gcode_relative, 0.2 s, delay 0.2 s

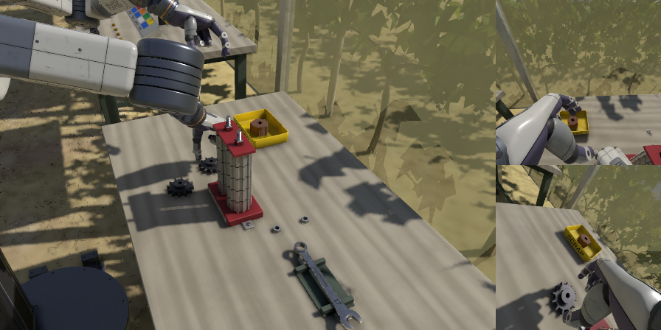R 536 -38 61, 0 0 -100, 92 39 -1, 45, tips 15 5 125, 15 88 126, 6 43 74, -10 40 66, -22 39 60. L 576 40 291, 15 -55 -82, -96 -26 0, 69, tips 15 -5 124, 24 -89 126, 6 -89 125, -10 -40 66, -21 -39 59. Base. Camera 274 -877 677, 32 73 -61, 92 -40 1

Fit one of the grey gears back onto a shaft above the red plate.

T1 G91 G1 X0.4 Y0.0 Z-6.1 A0.0 B0.0 C-0.2 S45.5
T2 G91 G1 X0.0 Y0.0 Z0.0 A0.0 B0.0 C0.0 S68.4
